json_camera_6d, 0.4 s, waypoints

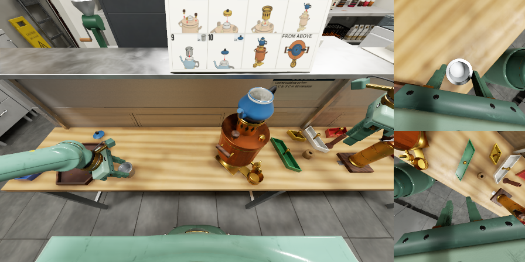R 463 18 393, 1 63 77, 71 -55 44, 32. L -315 160 564, 34 42 84, 51 67 -54, 59. Base. Head 0 52. Camera 602, 0 -62 -78
{"right": {"position": [0.463, 0.018, 0.393], "rotation": [-0.708, -0.542, 0.453, 0.706, -0.552, 0.443], "gripper": 0.032}, "left": {"position": [-0.315, 0.160, 0.564], "rotation": [0.791, -0.612, -0.008, 0.511, 0.668, -0.541], "gripper": 0.059}, "base": [0.000, 0.000, 0.000], "head": [-0.001, 0.901]}

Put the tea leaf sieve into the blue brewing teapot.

{"right": {"position": [0.463, 0.018, 0.393], "rotation": [-0.708, -0.541, 0.453, 0.706, -0.552, 0.443], "gripper": 0.032}, "left": {"position": [-0.305, 0.140, 0.541], "rotation": [0.791, -0.612, -0.009, 0.511, 0.669, -0.540], "gripper": 0.049}, "base": [0.000, 0.000, 0.000], "head": [-0.001, 0.901]}
